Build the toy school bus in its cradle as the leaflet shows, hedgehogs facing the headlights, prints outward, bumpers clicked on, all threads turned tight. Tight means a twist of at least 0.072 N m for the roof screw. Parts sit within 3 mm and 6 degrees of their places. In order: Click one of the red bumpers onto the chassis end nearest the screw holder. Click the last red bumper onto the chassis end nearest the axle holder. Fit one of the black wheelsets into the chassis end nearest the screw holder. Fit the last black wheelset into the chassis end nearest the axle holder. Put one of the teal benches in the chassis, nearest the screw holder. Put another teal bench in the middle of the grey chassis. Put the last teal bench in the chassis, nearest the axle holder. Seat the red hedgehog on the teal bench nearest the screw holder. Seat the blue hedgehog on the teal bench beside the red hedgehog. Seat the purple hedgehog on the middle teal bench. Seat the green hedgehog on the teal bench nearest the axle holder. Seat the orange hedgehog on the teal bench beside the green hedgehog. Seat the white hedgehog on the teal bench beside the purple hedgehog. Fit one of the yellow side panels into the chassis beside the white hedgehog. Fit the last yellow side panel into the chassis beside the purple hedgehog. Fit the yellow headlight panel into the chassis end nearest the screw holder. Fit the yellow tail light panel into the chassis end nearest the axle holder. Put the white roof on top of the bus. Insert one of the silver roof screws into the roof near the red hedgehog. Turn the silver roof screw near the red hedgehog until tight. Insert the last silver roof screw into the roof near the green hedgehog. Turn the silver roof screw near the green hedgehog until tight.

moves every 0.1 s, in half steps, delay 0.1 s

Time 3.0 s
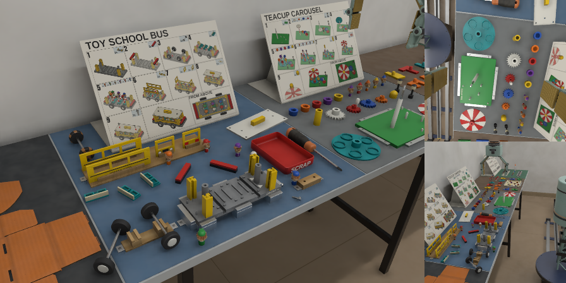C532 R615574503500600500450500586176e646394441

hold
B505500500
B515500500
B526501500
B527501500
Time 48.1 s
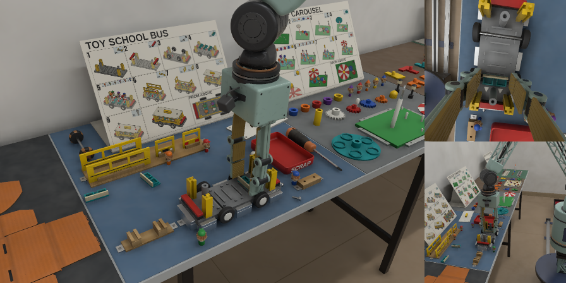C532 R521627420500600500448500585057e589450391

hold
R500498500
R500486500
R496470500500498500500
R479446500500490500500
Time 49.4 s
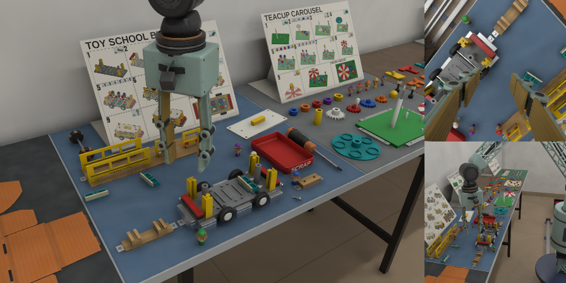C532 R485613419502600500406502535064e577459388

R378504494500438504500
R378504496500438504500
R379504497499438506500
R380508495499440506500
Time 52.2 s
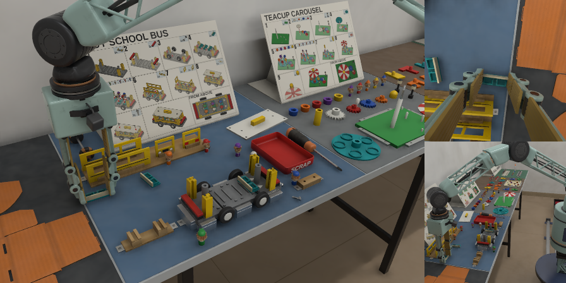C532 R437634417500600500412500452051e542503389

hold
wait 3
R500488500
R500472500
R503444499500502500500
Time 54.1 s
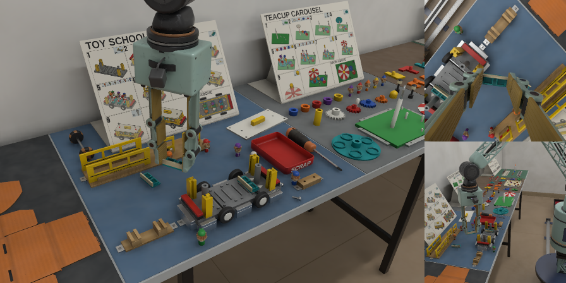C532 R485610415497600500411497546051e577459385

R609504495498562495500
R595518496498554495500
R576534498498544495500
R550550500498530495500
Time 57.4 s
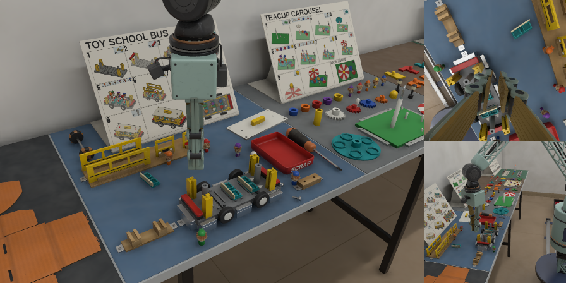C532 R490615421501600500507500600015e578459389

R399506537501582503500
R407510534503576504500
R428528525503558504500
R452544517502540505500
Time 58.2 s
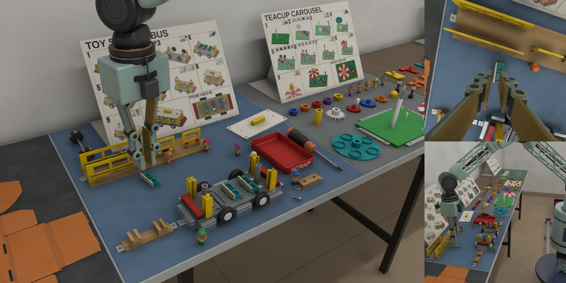C532 R463624431501600500575499566015e559481396

R500500500
hold
R500502500
R499512502
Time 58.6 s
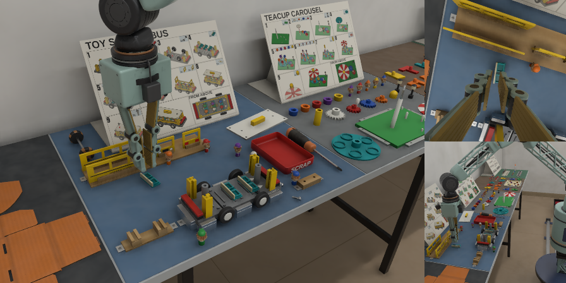C532 R463624431500600500575500566015e559480396

R497524501500502500500
R498538499
R500542500
R500538500
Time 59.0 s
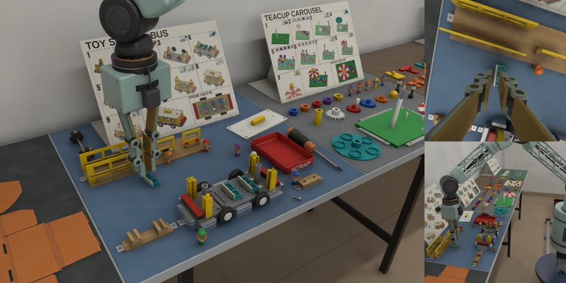C532 R463629431500600500576500565015e558483397

R500528500
hold
hold
R500504500500500500485
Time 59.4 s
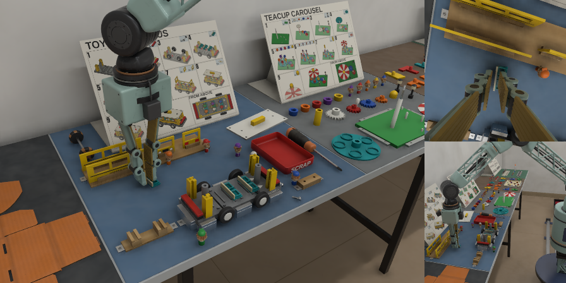C532 R463634431500600500576500565015e556485397

hold
hold
hold
hold
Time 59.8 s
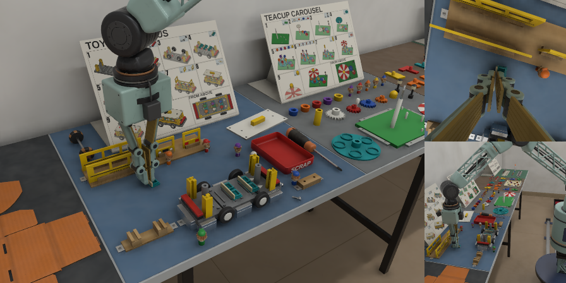C532 R463634431500600500576500565003e556485397

hold
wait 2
R500490500
R502482496
R503480486
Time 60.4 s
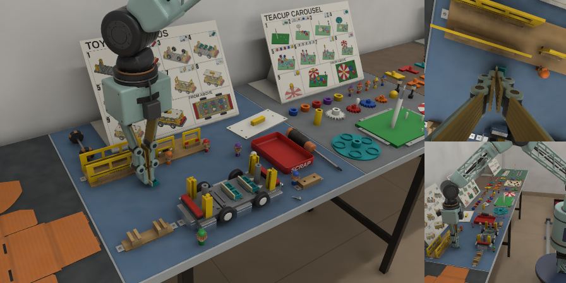C532 R463633431500600500576500565002e556485397

R504492475
R502504479
R500512491
R500516500
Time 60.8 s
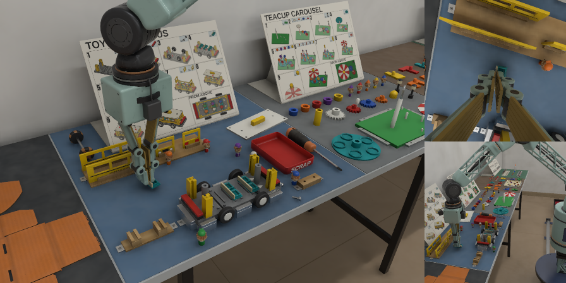C532 R464632427500600501576500565002e557482395

R500514500
R500508500
hold
hold
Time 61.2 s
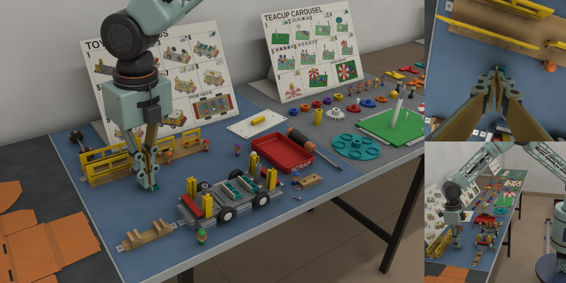C532 R464634427500600500576500565002e556484395

R500500500500500500510
hold
hold
hold
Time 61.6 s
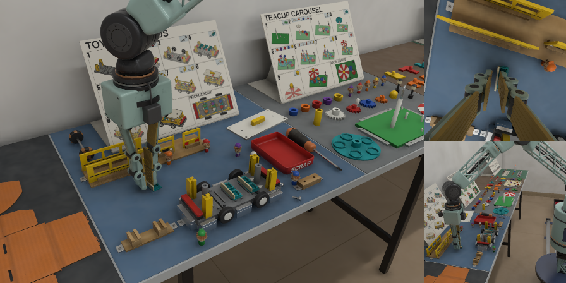C532 R463634427500600500576500565016e556484395

R500496500
R500482500
R502464501500506500500
R502448501500520500500
R500454500500540500500
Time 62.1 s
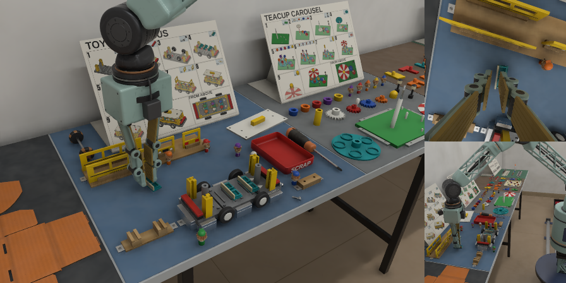C532 R464630427500600500577500564016e557482395

R500472500500564500500
R499494502498578499540
R501502503498582499540
R502500501500582500540
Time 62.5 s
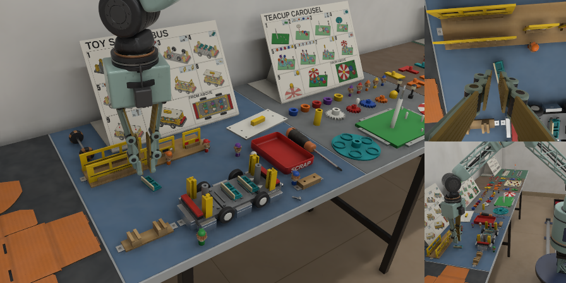C532 R464624427500600500596500527016e560479394

R502498501500582500539
R502498501500582500500
R501500503500582500500
R502500501500580500500
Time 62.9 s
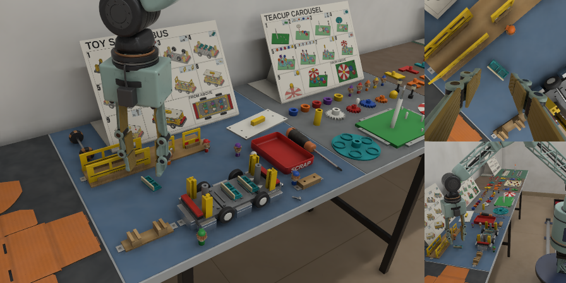C532 R464624428500600500594500467064e560479394

R502500501500566500500
R502500501500544500500
R500500500500522500500
R500502500500508500500
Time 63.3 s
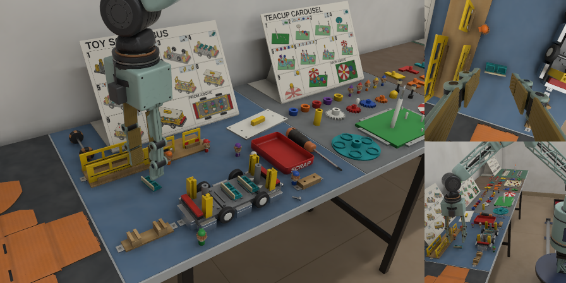C532 R464624428500600500568500427064e560478394

hold
hold
hold
R502510501
R503522504
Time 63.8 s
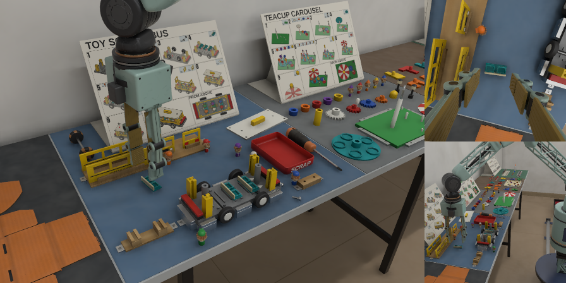C532 R464624428500600500566500424064e560478394

R503536504
R503542504
R502536501
R500524500
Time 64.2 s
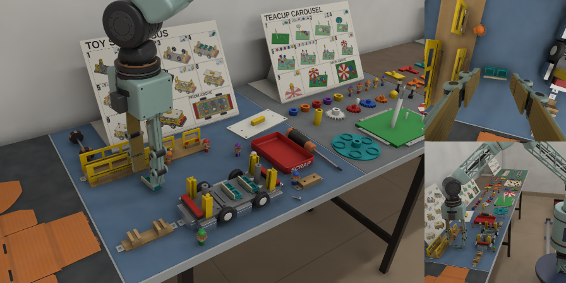C532 R465631429500600500566500425064e558481395

R500510500
R500504500
hold
R500500500500500500479
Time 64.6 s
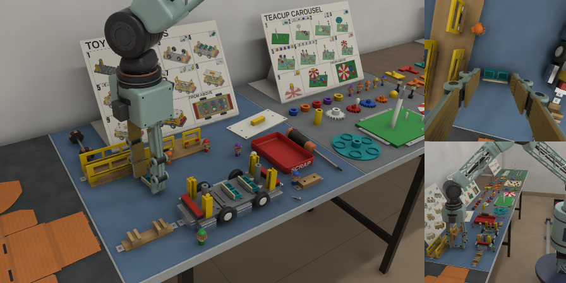C532 R465634429500600500566500425064e557483396

hold
hold
hold
hold
hold
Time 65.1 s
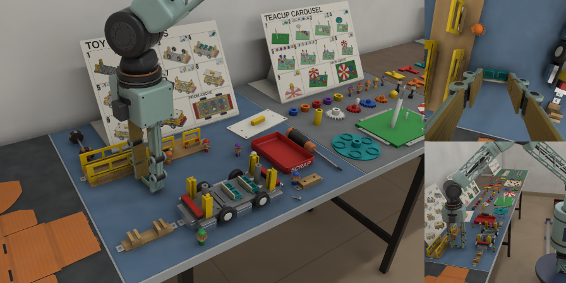C532 R465634429500600500566500425051e557483396

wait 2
R500488500500500500490
R500472500
R504444497
R507424495500502500500
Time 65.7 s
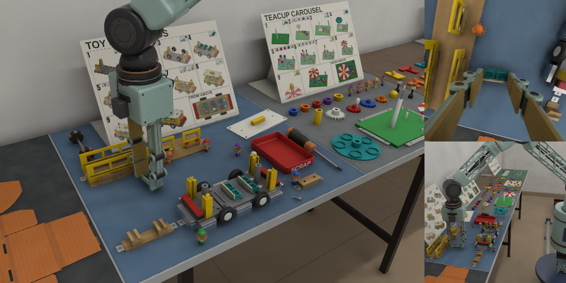C532 R465631429500600500566500425050e558481396

R526410485500504500500
R549416472498506499500
R575440458499508497500
R588468450499510497500
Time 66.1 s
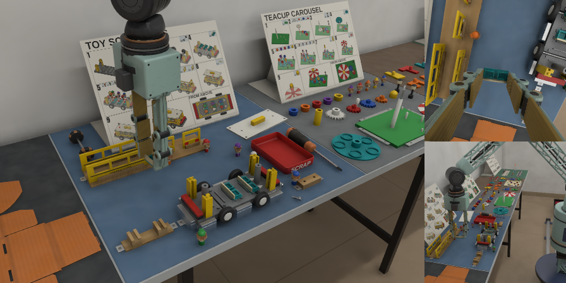C532 R470614425498600501564502423050e567469392

R595490444498512495500
R597496445498512495500
R591500449498510495500
R581502455498510495500
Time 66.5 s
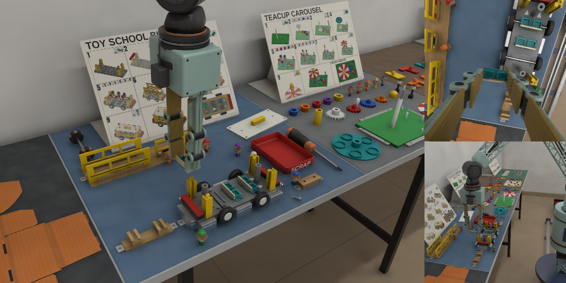C532 R490610415498600501557502418050e581455384

R554508470
R526516485
R507514495497502496500
R501506498
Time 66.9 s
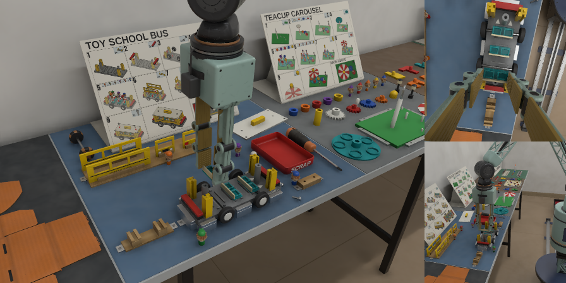C532 R502612408499600501553502415050e588449381

R500500500498500499500
R500500500
hold
R500502500
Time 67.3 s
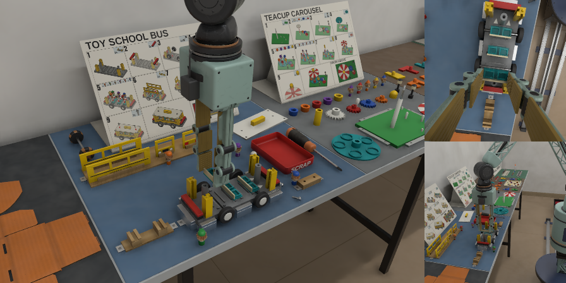C532 R502612407500600500553500415050e587450381

R500514500
R500528500
R500546500
R500556500
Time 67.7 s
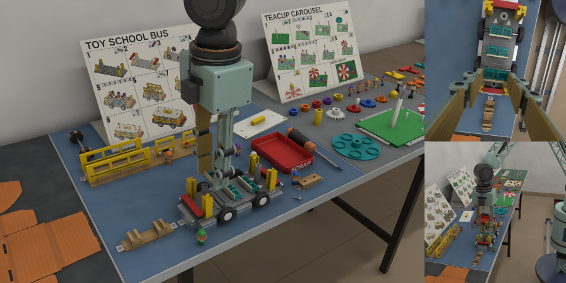C532 R502615407500600500553500415050e585451382

R500548500
R502532501
R502518501
R500516500
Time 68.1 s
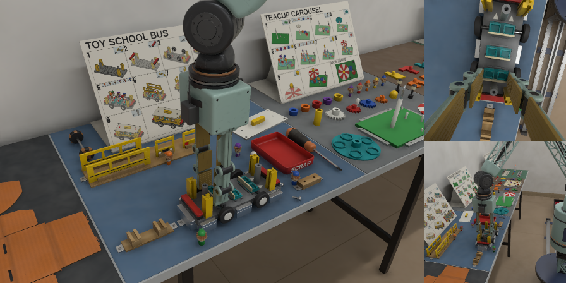C532 R502625408500600500553500415050e580455383

hold
R500504500
R500502500
hold
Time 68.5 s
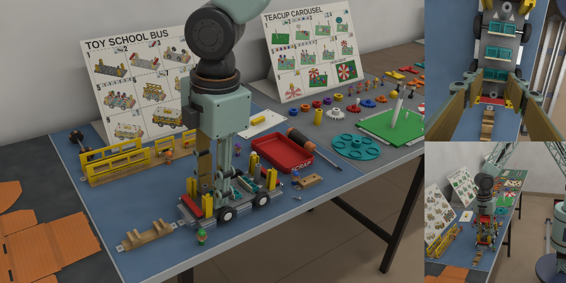C532 R502627408500600500553500415050e579456384

R500502500500498500510
R500502500500498500506
hold
hold
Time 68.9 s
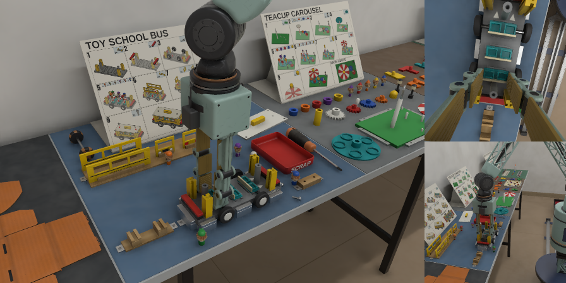C532 R502627408500600500554500416050e579456384

R500498500
R500486500
R501472503500498500500
R498452517500484500500
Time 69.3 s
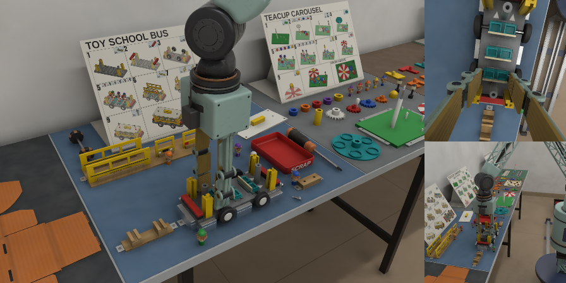C532 R502626408500600500554500416057e580456383

R496442534500466500476
R497458553500448500500
R496484563500434500500
R495500570501428498500
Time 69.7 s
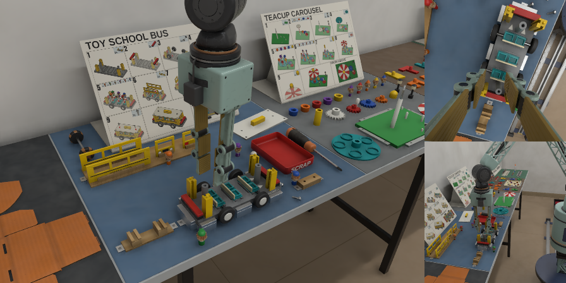C532 R502616414499600500571501430034e585452385

R496500571501426498500
R495500570502426501500
R494502571502428501500
R495500570502428501500
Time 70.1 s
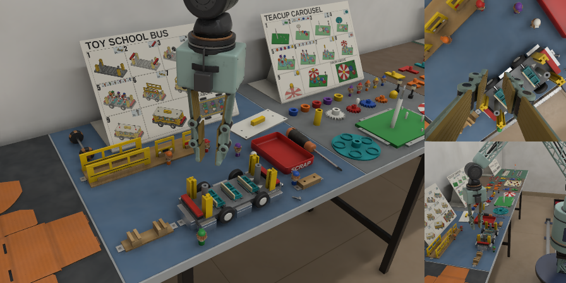C532 R501616429500600499597500477033e584455393

R494502571502426501500
R496500571502426501500
R495500570504428502500
R495500570504428502500
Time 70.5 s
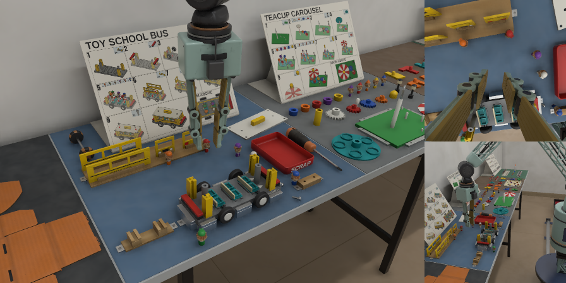C532 R500616444500600499595500531033e583459402

R495502570504428500500
R494504571503428499500
R495504570502426501500
R497514557502442501500
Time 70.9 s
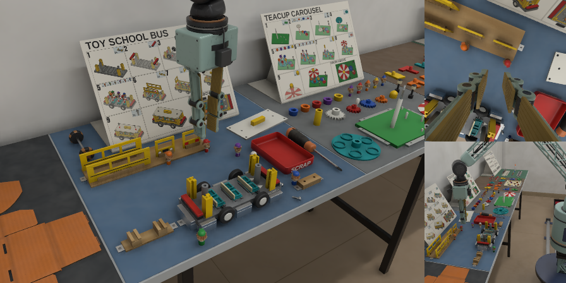C532 R498616458500600499566500575033e582464410

R497522530504468502500
R496520512504488502500
R501512503
R502502501502500501500
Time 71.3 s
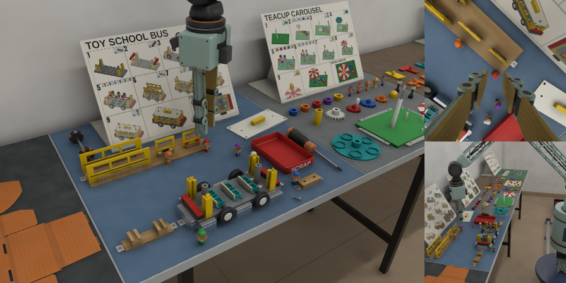C532 R498619466500600499541501591033e580468415

hold
hold
R500512500
R500528500500498500500
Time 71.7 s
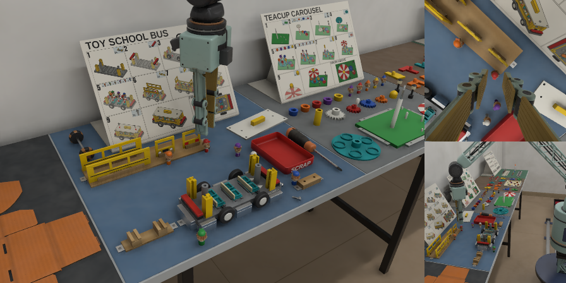C532 R498620466500600500541500591033e580468415

R500546500
R500550500
R500542500
R500530500
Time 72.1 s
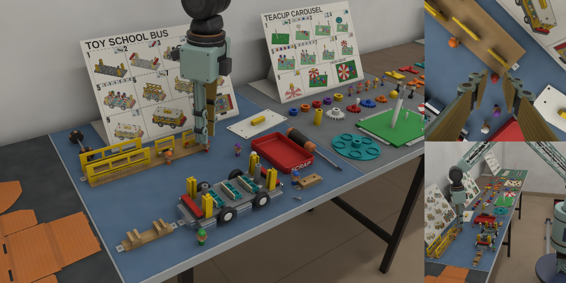C532 R498628466500600500540500591033e577472417

R501514498
hold
hold
R499498502500500500482
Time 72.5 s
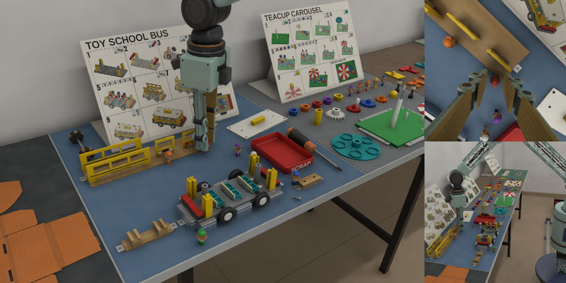C532 R498632466500600500540500591033e576473418

hold
R500500500
hold
hold
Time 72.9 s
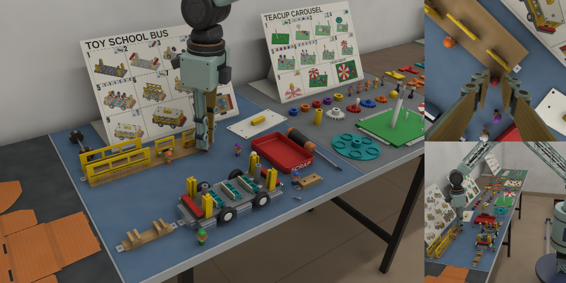C532 R498632466500600500540500591020e576473418

hold
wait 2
R500488500
R500472500
R502446496500498500500
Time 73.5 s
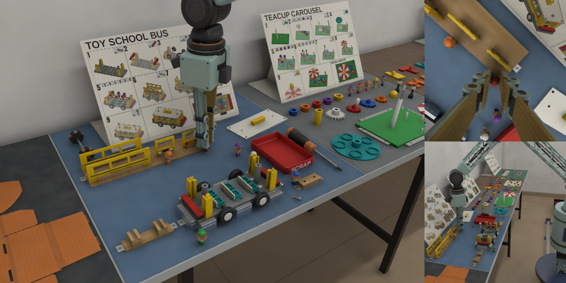C532 R498630466500600500540500591019e576473417

R507428488500494500500
R518418466500482500500
R529424445501468498500
R539448423499456497500
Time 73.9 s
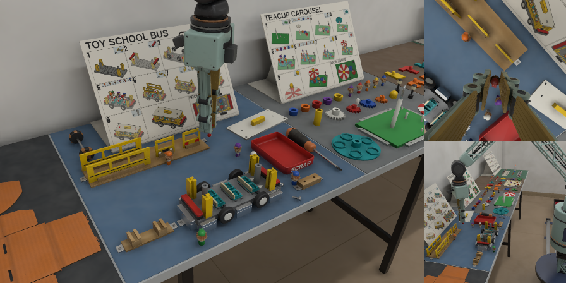C532 R500615462498600501532500595019e583464412

R546476409497450496500
R550494402497446496500
R551498400497444496500
R550500402497446496500
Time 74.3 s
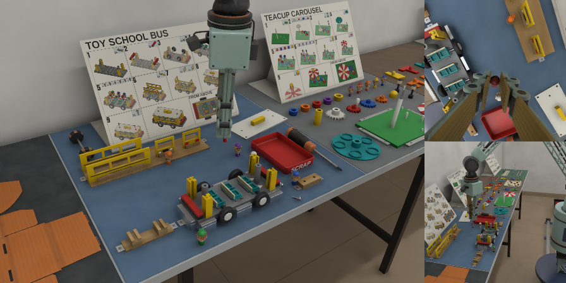C532 R510610443498600501495499600019e591452400

R550500402497446496500
R546500409497450496500
R541500422497456496500
R529502445495468497500
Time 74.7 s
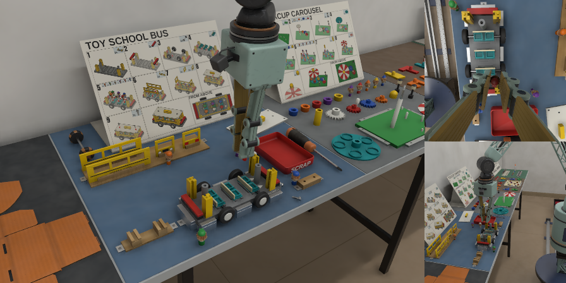C532 R520610423499600502458498591019e598444389

R518502466495480497500
R508502484
hold
hold
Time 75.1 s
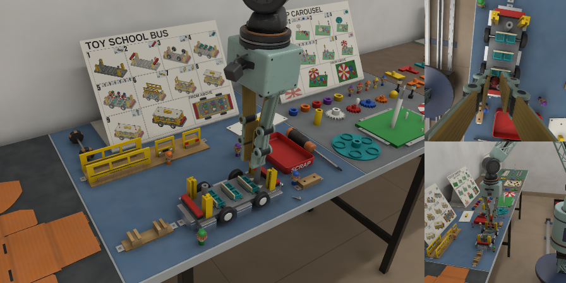C532 R524610417500600500447500585019e601442385

R499500502500498500500
hold
R500500500
R500502500
R500512500
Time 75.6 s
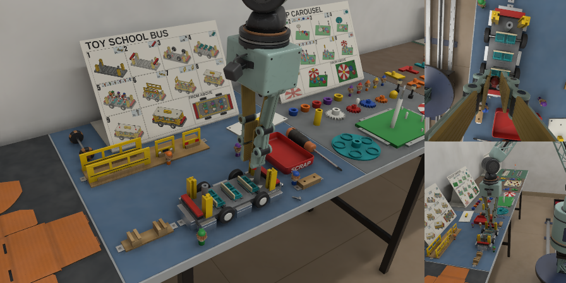C532 R524610417500600500446500584019e601442385

R500524500
R498542499
R498550499
R500544500
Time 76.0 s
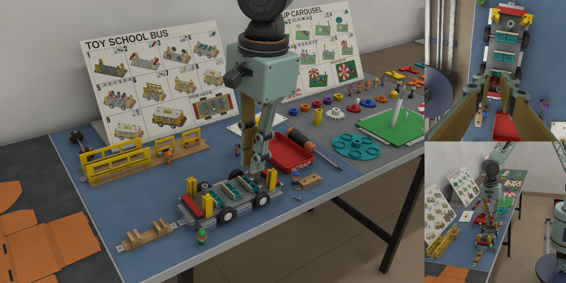C532 R524615417500600500446500584019e597444386

R502530501
R502518501
R500516500
R500508500500498500500
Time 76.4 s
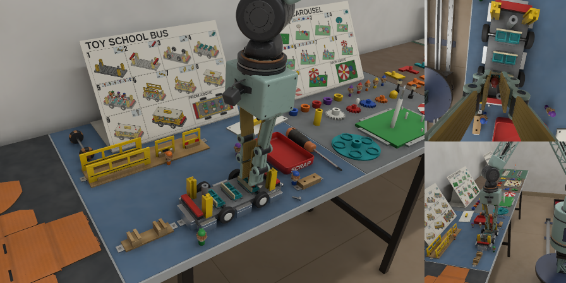C532 R524622417500600500446500584019e593447388

hold
hold
R500502500500500500510
R500502500500500500507
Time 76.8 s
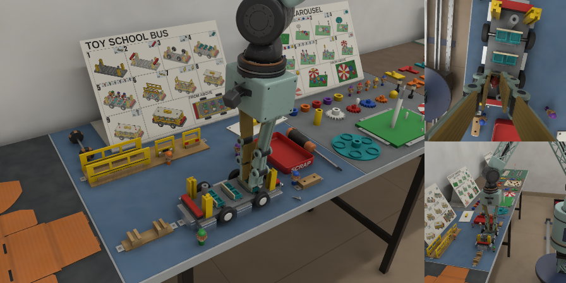C532 R524623417500600500445500584019e593447388

hold
hold
R500496500
R500488500
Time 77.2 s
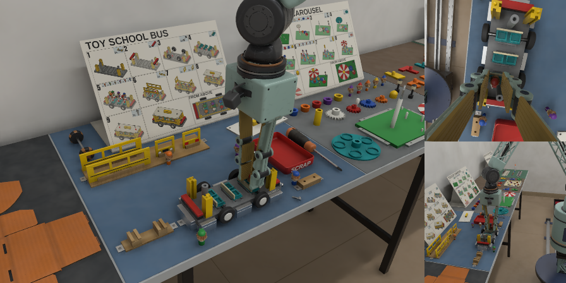C532 R524623417500600500445500584026e593448388

R500474500
R502448501
R509432505500502500503
R542442520
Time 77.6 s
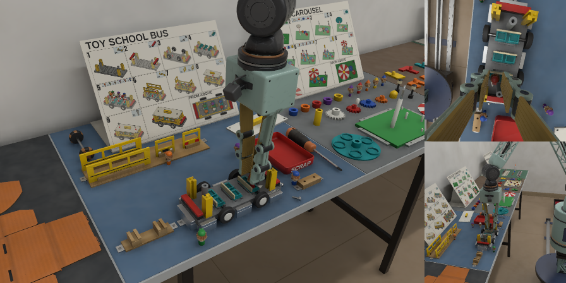C532 R524618417500600500445500584026e596445387

R575472538
R597492547498502499500
R597502547500504500500
R584520543
